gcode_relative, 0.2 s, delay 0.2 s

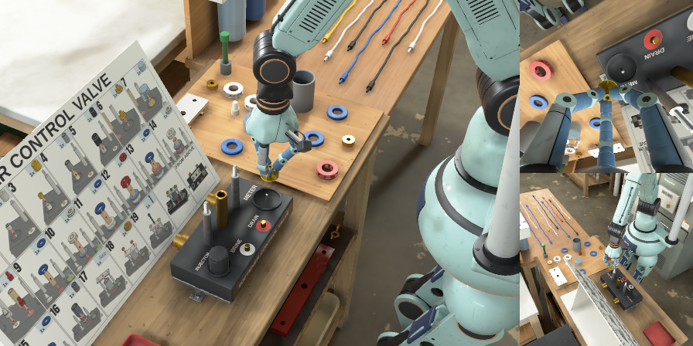R 366 158 110, 0 0 -100, 82 57 0, 8, tips 0 -11 146, 11 7 146, -11 6 146. Base. Camera -49 1047 1067, 31 -63 -71, -89 -45 1

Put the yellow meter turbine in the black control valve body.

G91 G1 X-2.2 Y5.1 Z-1.5 A0.0 B0.0 C0.7 S0.0
